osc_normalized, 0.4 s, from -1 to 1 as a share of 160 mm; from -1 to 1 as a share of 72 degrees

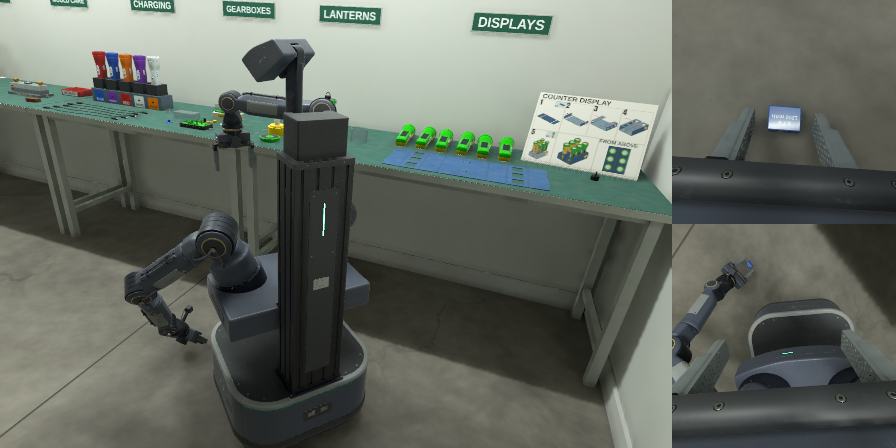R 373 55 784, 0 0 -100, 0 -100 0, 110. L 422 232 26, 36 -54 -76, -83 -55 0, 56. Base. Camera -1072 457 1266, 78 -45 -43, -48 -88 5

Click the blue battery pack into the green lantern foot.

[0.000, 0.000, 0.000, 0.000, 0.000, 0.000, -1.00, 0.011, -0.014, -0.043, 0.000, 0.000, 0.000, -0.01, 0.000, 0.000, 0.000]
